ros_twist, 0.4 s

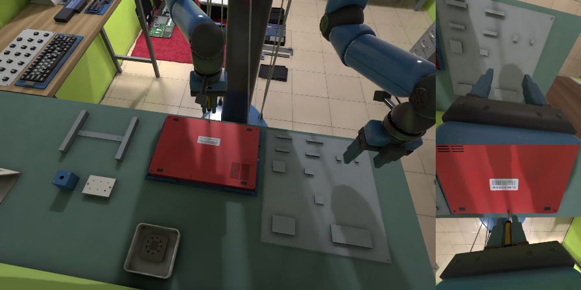R 346 -74 100, -1 0 -100, 18 -98 0, 18. L 473 337 136, 0 1 -100, 0 100 1, 63. Base. Camera 789 14 633, -51 -7 -86, -16 99 2

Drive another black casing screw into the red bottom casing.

right_twist: {linear: {x: -0.001, y: -0.001, z: -0.008}, angular: {x: -0.01, y: 0.00, z: -0.90}}
right_gripper: {position: 0.000}
left_twist: {linear: {x: 0.000, y: 0.000, z: 0.000}, angular: {x: 0.00, y: 0.00, z: 0.00}}
left_gripper: {position: 0.063}
cmd_vel: {linear: {x: 0.000, y: 0.000}, angular: {z: 0.000}}
